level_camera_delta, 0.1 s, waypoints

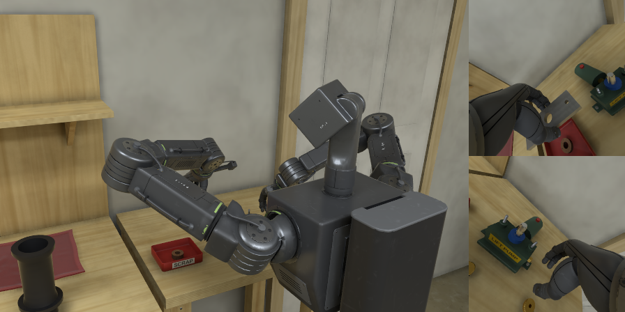R 132 677 1319, -1 100 1, -47 -1 88, 36, tips 12 15 105, 20 64 105, 5 63 105, -9 34 53, -18 33 48. L -91 592 1224, 0 100 -1, 47 -1 -88, 34, tips 13 -15 104, 19 -62 106, 5 -62 105, -9 -36 47, -18 -35 43. Base. Camera 777, 1 35 94, 100 -3 0

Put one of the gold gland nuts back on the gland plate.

R548561496498500499501t500500499i500500500m500500500r500500502l500500501 L594515577501500499486t503470490i499516496m499516495r500500500l500500500 B500500500
